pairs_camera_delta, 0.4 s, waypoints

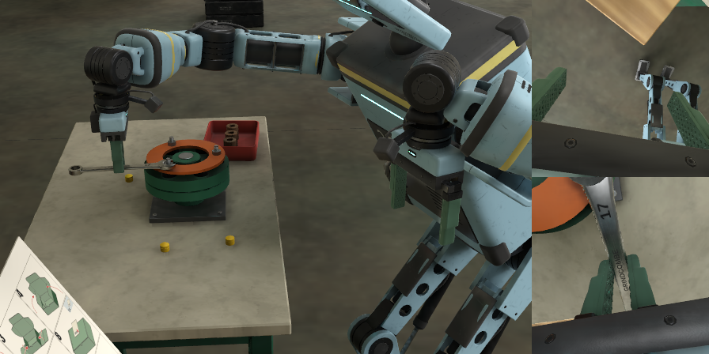R -297 -26 1622, 2 90 43, 10 43 -90, 17. L 226 58 1163, 1 90 44, -43 -39 81, 110. Base. Camera 817, -2 -90 -44

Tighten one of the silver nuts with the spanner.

R: position x=+2 y=-17 z=+35 rotation rx=+0.9 ry=+16.3 rz=+8.0 grip=-17 | L: position x=+0 y=-1 z=+1 rotation rx=-0.1 ry=+0.0 rz=+0.0 | base forward=+0 left=+0 turn_left=+0.0
